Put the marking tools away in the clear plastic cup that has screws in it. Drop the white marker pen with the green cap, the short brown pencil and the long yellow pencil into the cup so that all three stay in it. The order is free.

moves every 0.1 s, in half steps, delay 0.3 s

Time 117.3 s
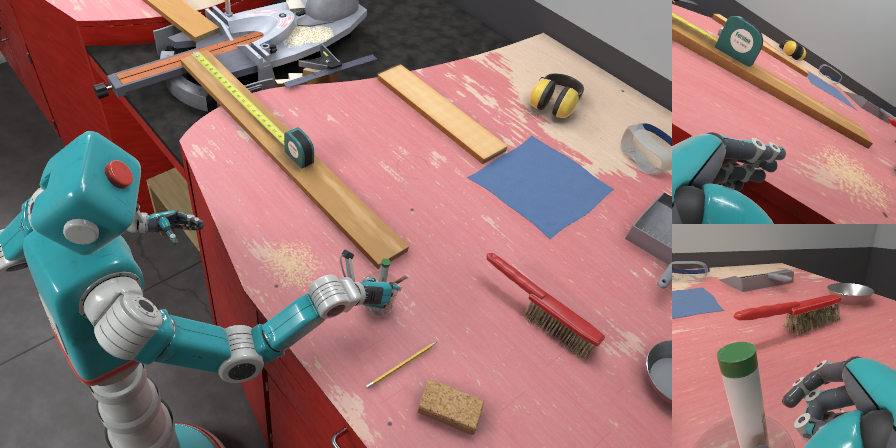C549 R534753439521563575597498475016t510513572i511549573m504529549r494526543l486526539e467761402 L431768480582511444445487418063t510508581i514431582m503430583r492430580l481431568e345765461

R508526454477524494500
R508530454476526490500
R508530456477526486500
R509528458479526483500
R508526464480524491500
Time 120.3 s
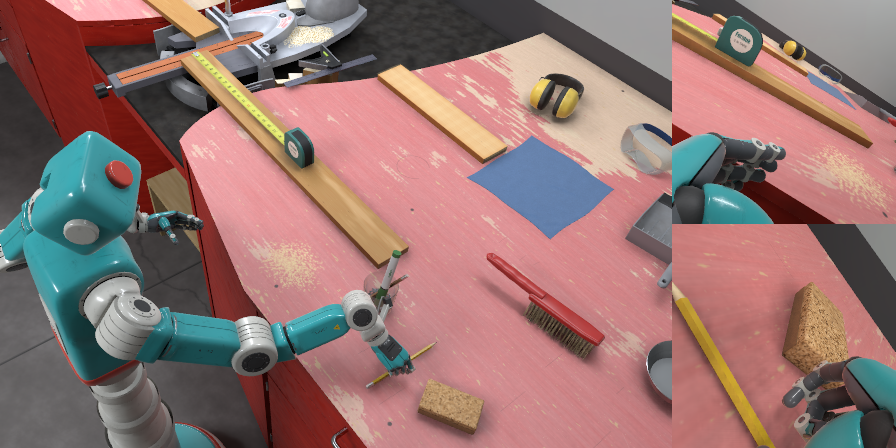C549 R542779408511599505577495436016t510513572i511549573m504529549r494526543l486526539e473752401 L432768480582511444445487418063t510508581i514431582m503430583r492430580l481431568e345765461

R498504498
R497506496
R497506496
R497506496
R498506498
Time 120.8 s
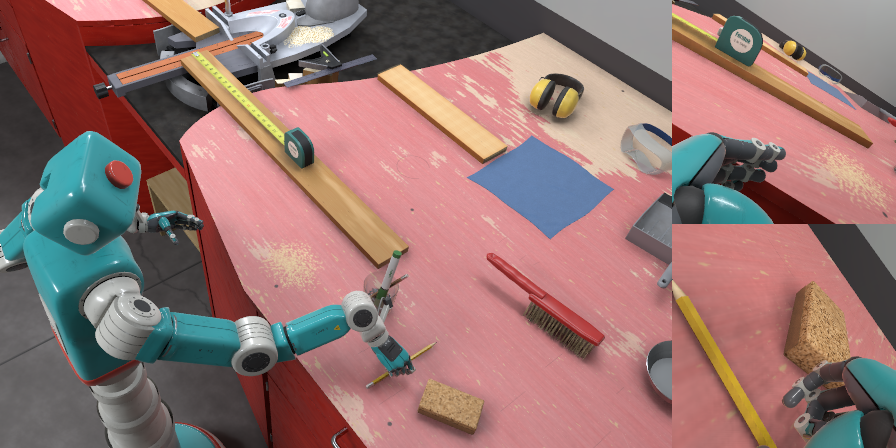C549 R542780408511599505577495436016t510513572i511549573m504529549r494526543l486526539e473752401 L432768480582511444445487418063t510508581i514431582m503430583r492430580l481431568e345765461

R498506498
R498506498
R496506499
R496506499
R496508499
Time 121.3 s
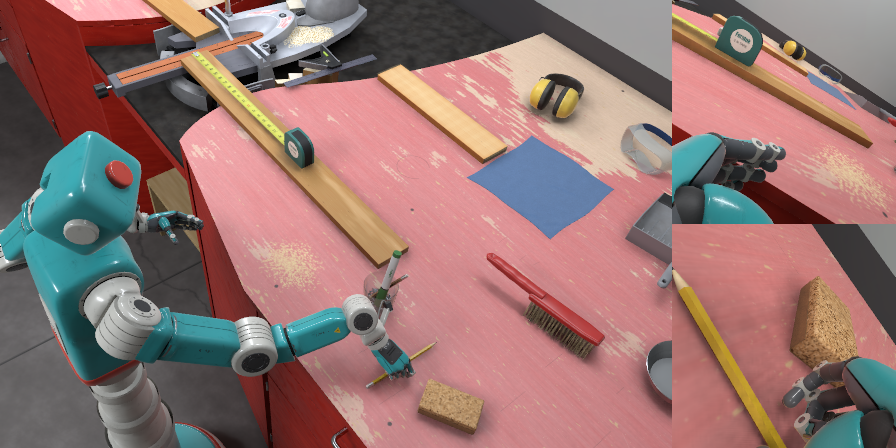C549 R543782407511599505577495436016t510513572i511549573m504529549r494526543l486526539e473753401 L432768480582511444445487418063t510508581i514431582m503430583r492430580l481431568e345765461

R498508498
R498498498
Rt500499501
hold
hold
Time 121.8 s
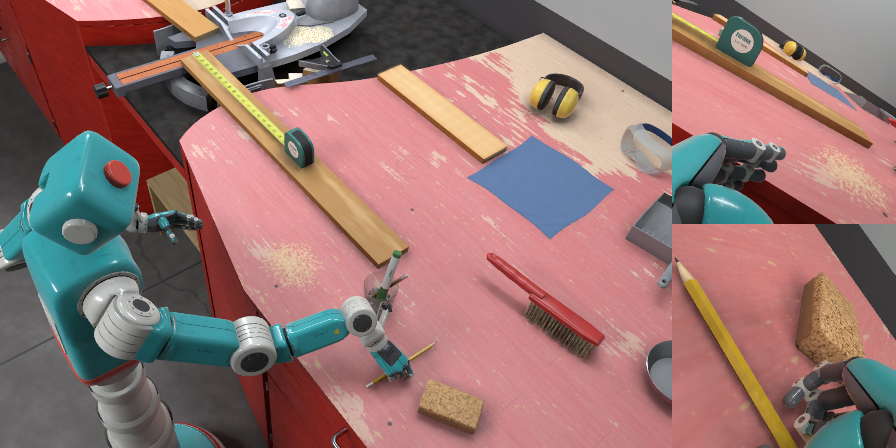C549 R542783408511599505577495436015t510514571i511549573m504529549r494526543l486526539e473753401 L431768480582511444445487418063t510508581i514431582m503430583r492430580l481431568e345765461

hold
hold
hold
Rt501505500i501495500
hold
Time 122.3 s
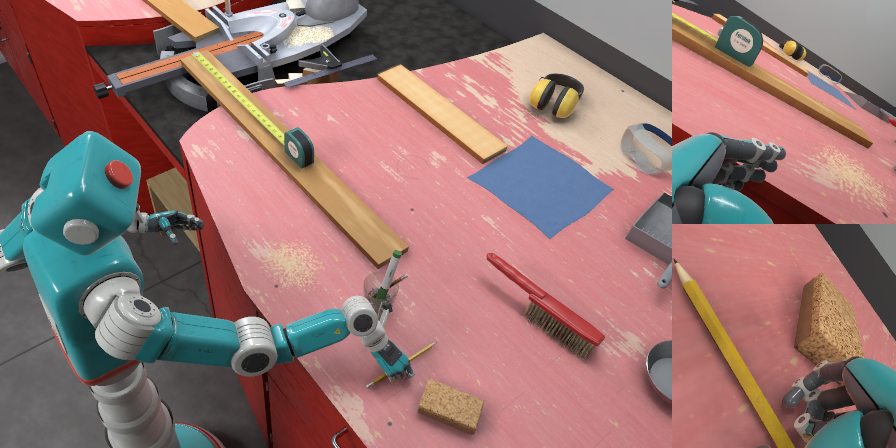C549 R543783408511599505577495436016t510513572i511549573m504529549r494526543l486526539e473753401 L431768480582511444445487418063t510508581i514431582m503430583r492430580l481431568e345765461

R498500498498500500500
Ri500495500
R496500499t500502500
R496502499t500499500i500495500
Rt499496500i500495500
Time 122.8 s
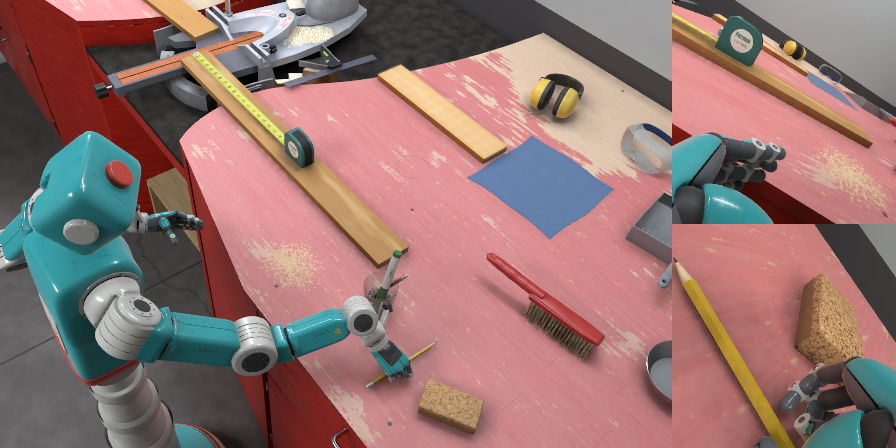C549 R543783407511599504577494436009t511517572i512544573m504529549r494526543l486526539e473752401 L431768480582511444445487418063t510508581i514431582m503430583r492430580l481431568e345765461

R498500498t499496501i500495500
Ri500495500
Ri501495500
Rt500502500i500499499
Rt501506499i501496497m500500499l501500499
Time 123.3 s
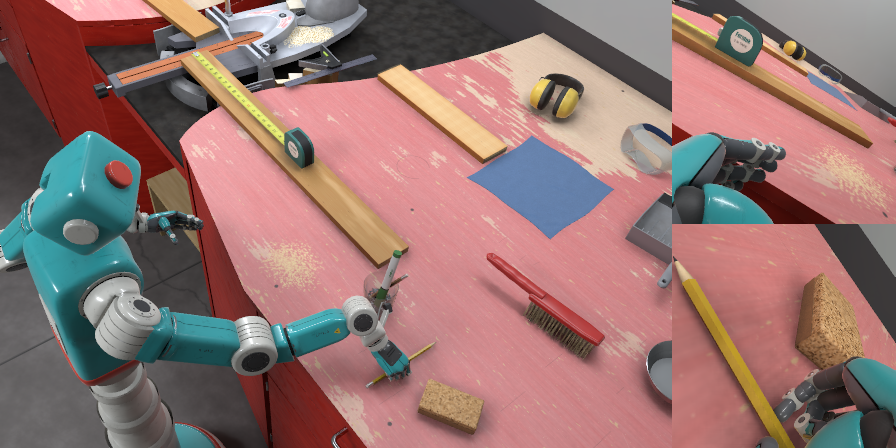C549 R543783408511599504577494436006t511517571i512536573m504529549r494526543l486526539e473752401 L432768480582511444445487418063t510508581i514431582m503430583r492430580l481431568e345765461

Rt501509498i501494496m500500498r500500498l501500498
hold
Rt500505499i500496498m500500498
Ri500495498m500500498r500500498l500500498
Rm500500498
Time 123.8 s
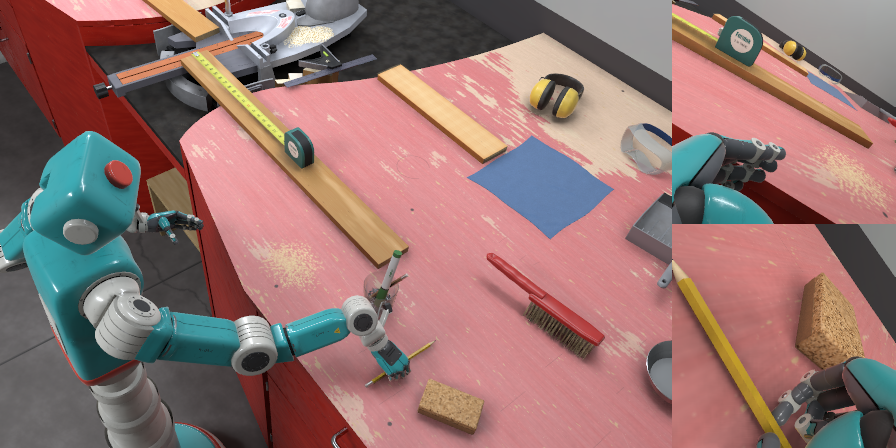C549 R543783408511599504577494436002t511519571i513534572m504529548r494526542l486526538e473752401 L431768480582511444445487418063t510508581i514431582m503430583r492430580l481431568e345765461

Rm500500498
hold
R498498498
R498496498t500507498i499494496m500500499r500501499l500501499
R498492498
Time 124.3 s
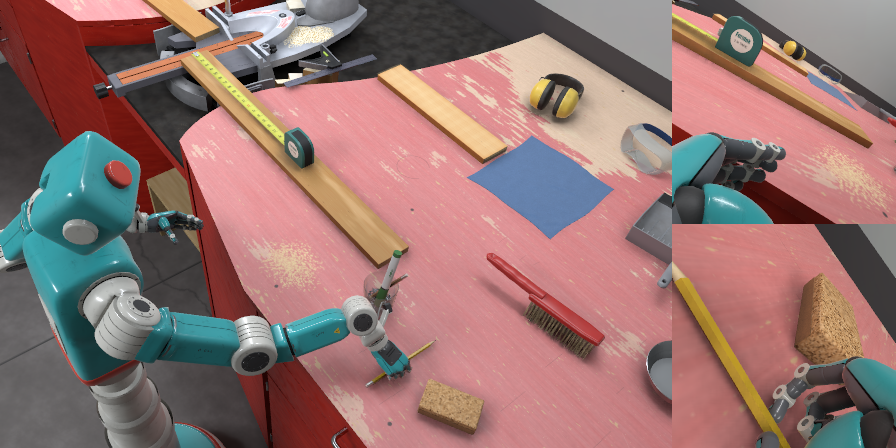C549 R543783407511599504577494436002t512519571i515534573m504529545r494526540l486526536e473752401 L431768480582511444445487418063t510508581i514431582m503430583r492430580l481431568e345765461

R496478499t501509497i500492495m500500498r500501499
R496462499500498498500
R494448503495496495500m500500498r499500499l500501499
R493440507490494490500
R492438514483490483500
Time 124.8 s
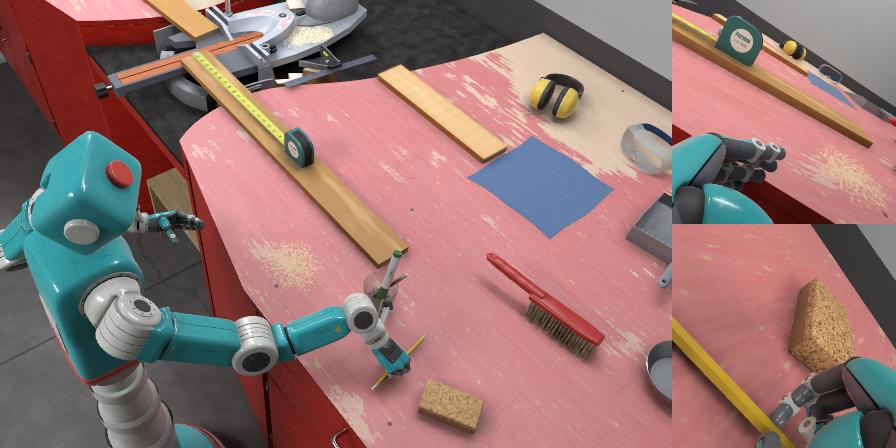C549 R543780408511599504577494436001t511520572i513533573m504529543r494527539l486527535e473752401 L432768480582511444445487418063t510508581i514431582m503430583r492430580l481431568e345765461

R491438518478488478500
R491438520475488476500
R491438520475486476500
R491438520475486476500
R491438518475486476500
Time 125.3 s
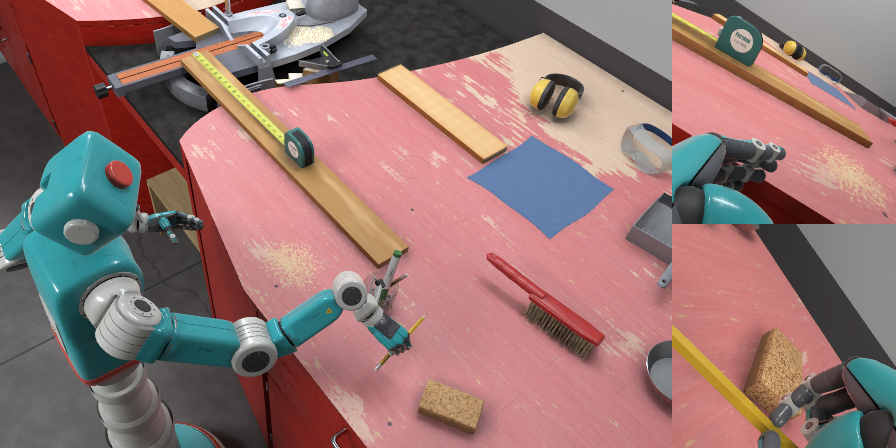C549 R542764411525597492579475445001t511521572i512533573m504529542r493527538l486528534e473753401 L432768480582511444445487418063t510508581i514431582m503430583r492430580l481431568e345765461

R491438518475486476500
R491440518475486476500
R491442518474486478500
R493446517475486482500
R495454517472486493500
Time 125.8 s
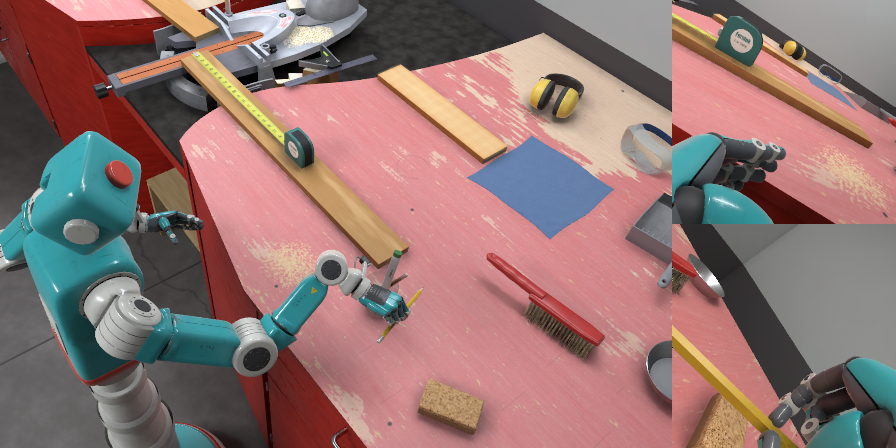C549 R541748416547585475577447464001t511521572i512533573m504529542r493527538l486528534e473753401 L431768480582511444445487418063t510508581i514431582m503430583r492430580l481431568e345765461

R495464517470486501500
R493470519469486508500
R493474519470488511500
R495476517470488513500
R495474517468486514500
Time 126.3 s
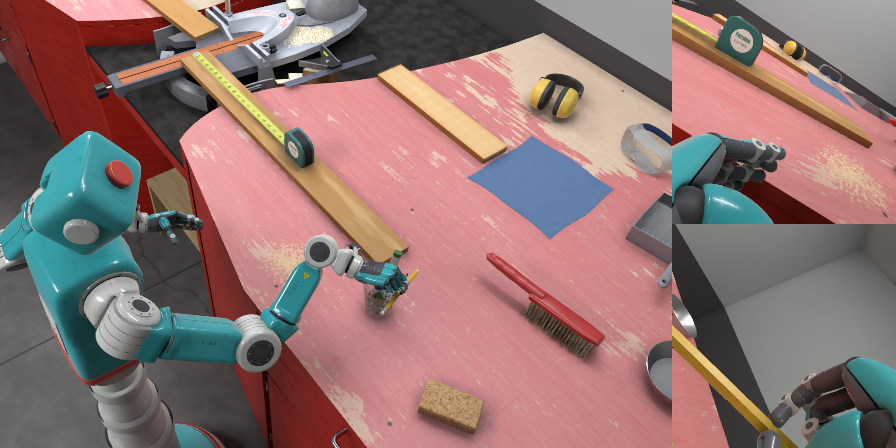C549 R540736420558572462575435490001t511521572i512533573m504529542r493527538l486528534e474750401 L431768480582511444445487418063t510508581i514431582m503430583r492430580l481431568e345765461

R495474517468486514500
R493474517468486514500
R493476517468486514500
R495476517470488511500
R495478517469488509500
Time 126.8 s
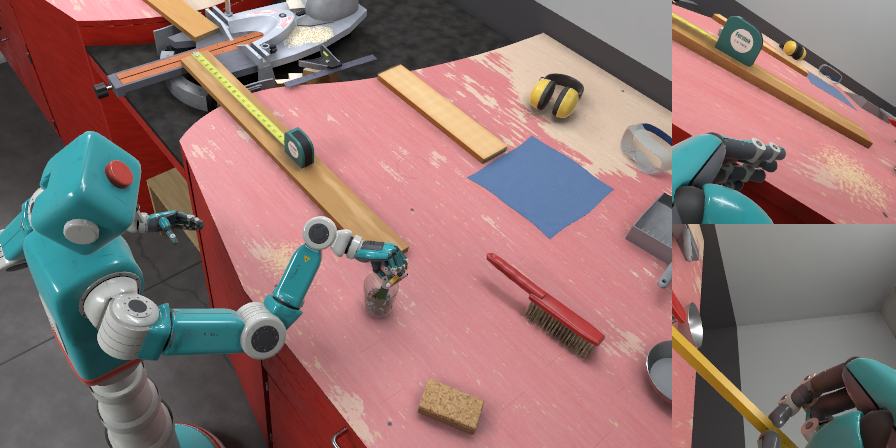C549 R539729425555566448582445517001t511521572i512533573m504529542r493527538l486528534e476745404 L431768480582511444445487418063t510508581i514431582m503430583r492430580l481431568e345765461

R493484517469484509500
R493494517468482506500
R491502518470480501500
R491510518471480497500
R491512520471478495500
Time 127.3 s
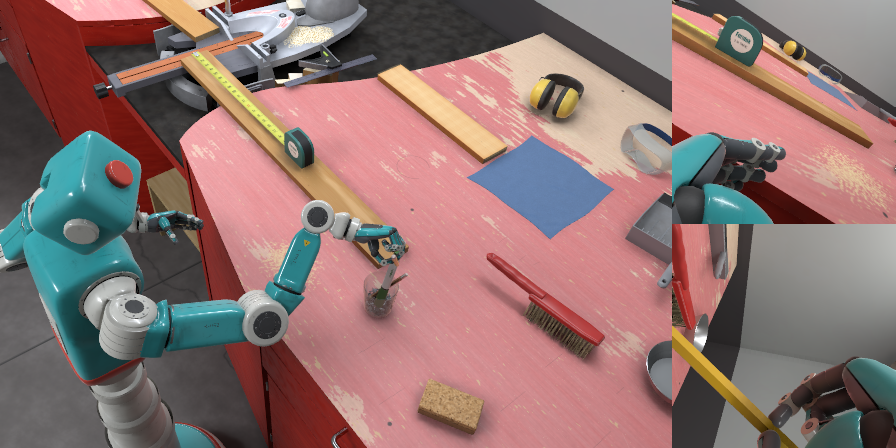C549 R538724430556554438583462542001t511521572i512533573m504529542r493527538l486528534e477739407 L431768480582511444445487418063t510508581i514431582m503430583r492430580l481431568e345765461

R493514517471478495500e501508484
R493512517471478495500
R493512517471478495500
R491514518471478497500
R493518516475480496500
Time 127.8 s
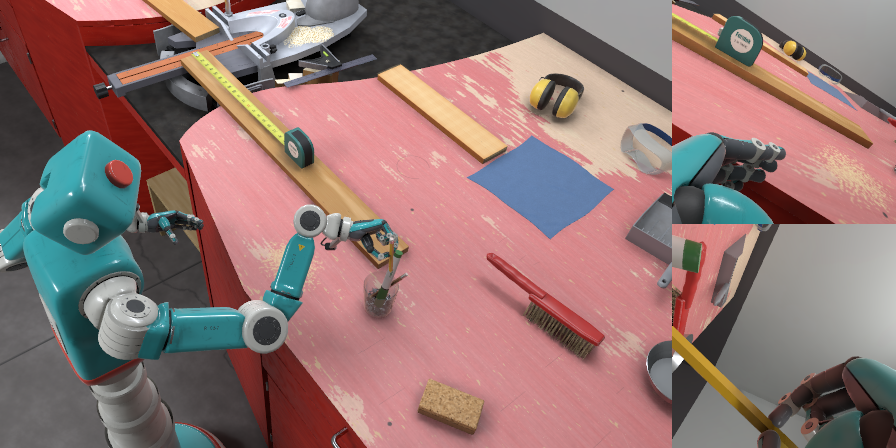C549 R536726436570534437571475566001t511521572i512533573m504529542r493527538l486528534e477742405 L431768480582511444445487418063t510508581i514431582m503430583r492430580l481431568e345765461

R492522514481484497500
R495520507487490498500
R494516503
R496508501
R498502498500500500500
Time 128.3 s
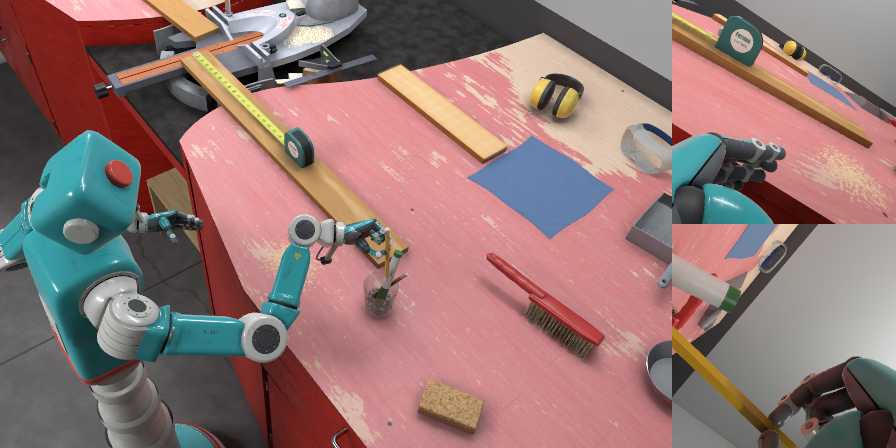C549 R535731441581519445558490581001t511521572i512533573m504529542r493527538l486528534e477744401 L431768480582511444445487418063t510508581i514431582m503430583r492430580l481431568e345765461

hold
hold
hold
hold
hold
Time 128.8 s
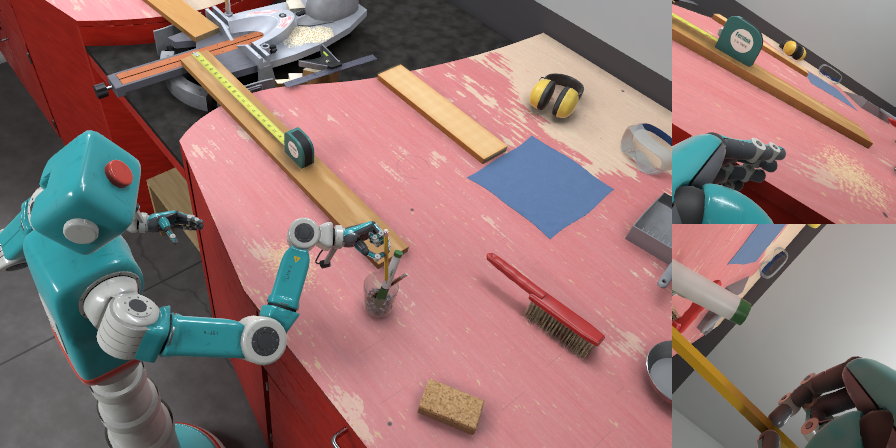C549 R535732441582517445557491582001t511521572i512533573m504529542r493527538l486528534e477745400 L431768480582511444445487418063t510508581i514431582m503430583r492430580l481431568e345765461

hold
hold
hold
hold
hold
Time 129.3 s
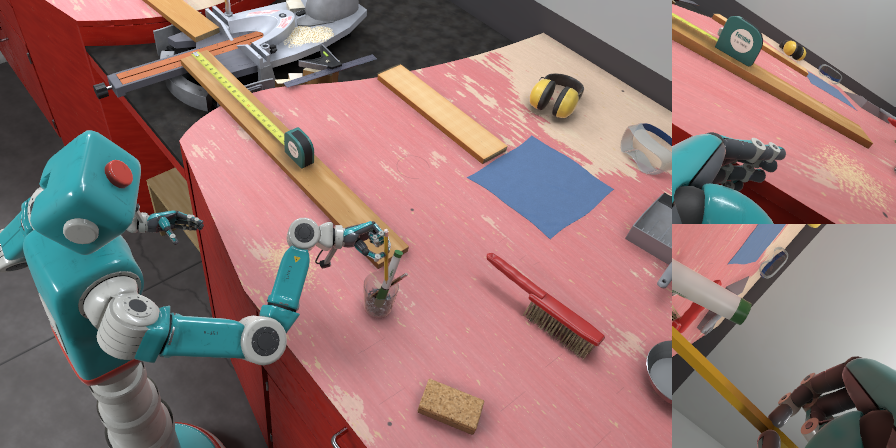C549 R535732441582518445557491582001t511521572i512533573m504529542r493527538l486528534e477745400 L431768480582511444445487418063t510508581i514431582m503430583r492430580l481431568e345765461

hold
hold
hold
hold
hold
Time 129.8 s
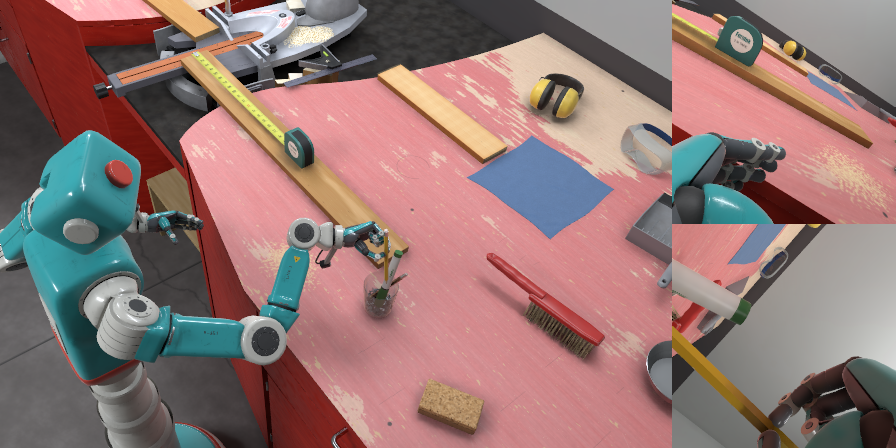C549 R535732441582518445557491582001t511521572i512533573m504529542r493527538l486528534e477745400 L431768480582511444445487418063t510508581i514431582m503430583r492430580l481431568e345765461

hold
hold
hold
hold
hold
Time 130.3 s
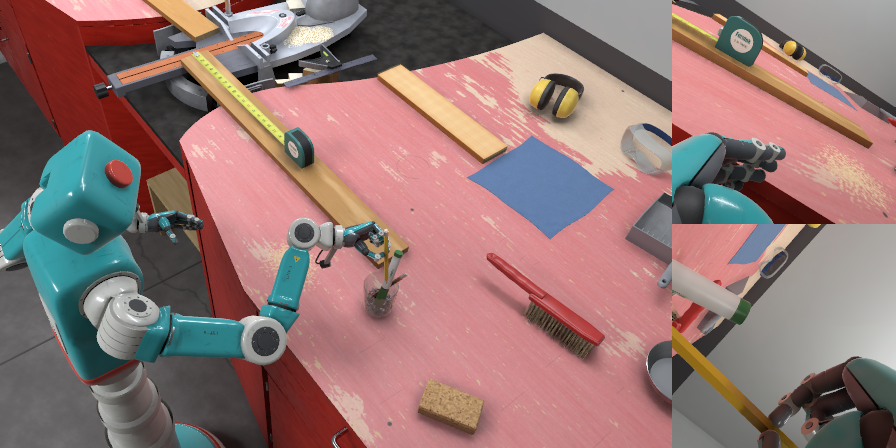C549 R535732441582518445557491582001t511521572i512533573m504529542r493527538l486528534e477745400 L431768480582511444445487418063t510508581i514431582m503430583r492430580l481431568e345765461

hold
hold
hold
hold
hold
